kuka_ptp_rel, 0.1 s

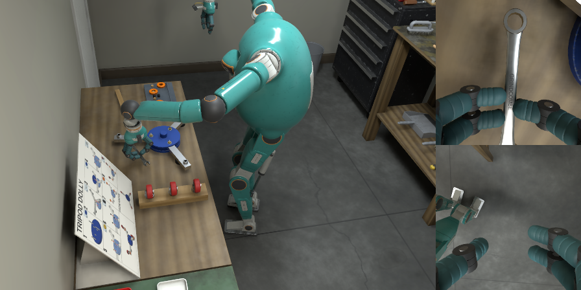R joints 70 96 -41 131 -69 96 -62, 307 -310 210, 0 0 -100, 47 -88 0, 40, tips 0 -29 145, 12 28 146, -12 28 146. L joints 60 81 -60 76 -83 82 -132, 456 502 36, -5 -6 -100, -75 -65 8, 6, tips 0 13 130, 12 -10 131, -12 -10 131. Torso joints 484. Base. Camera 46 1694 1187, 6 -75 -66, -99 -13 5

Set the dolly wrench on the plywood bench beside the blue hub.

R: GRIP(39.3)
L: PTP_REL {A1 -0.36, A2 -0.25, A3 -0.09, A4 -0.12, A5 -0.15, A6 -0.45, A7 -0.03}
L: GRIP(0.0)
